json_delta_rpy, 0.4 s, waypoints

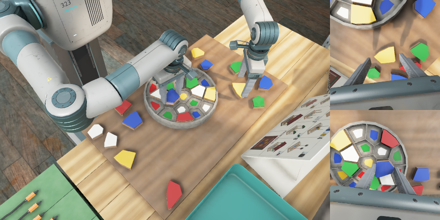R 538 51 95, 0 0 -100, -18 -98 0, 57. L 692 309 73, -1 0 -100, -68 73 0, 91. Base. Camera 917 -364 879, -38 38 -84, 71 70 0

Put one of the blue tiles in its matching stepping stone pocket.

{"right": {"position": {"x": -3.8, "y": 4.5, "z": -4.0}, "rotation": {"roll": -0.1, "pitch": 0.1, "yaw": -5.0}, "grip": 0.37}, "left": {"position": {"x": 0.2, "y": 0.1, "z": -0.1}, "rotation": {"roll": 0.2, "pitch": -0.2, "yaw": 0.0}}, "base": {"forward": 0.0, "left": 0.2, "turn_left": 0.0}}
